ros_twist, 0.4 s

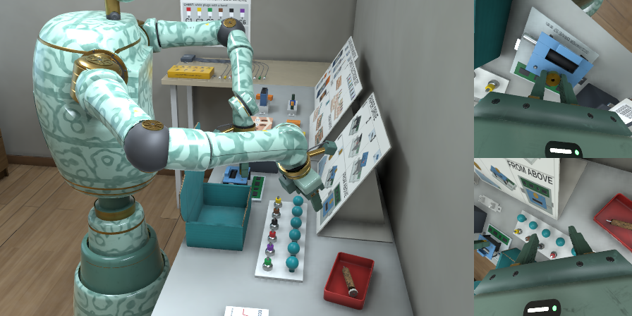R 548 -317 141, 33 40 -85, 49 -85 -21, 60. L 405 -12 57, 1 0 -100, -14 99 0, 25. Base. Camera 352 -1306 721, 2 90 -43, 100 -2 0

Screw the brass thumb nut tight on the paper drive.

right_twist: {linear: {x: 0.000, y: 0.000, z: 0.000}, angular: {x: 0.00, y: 0.00, z: 0.00}}
right_gripper: {position: 0.060}
left_twist: {linear: {x: 0.002, y: 0.002, z: -0.001}, angular: {x: 0.00, y: 0.00, z: 0.01}}
left_gripper: {position: 0.042}
cmd_vel: {linear: {x: 0.000, y: 0.000}, angular: {z: 0.000}}
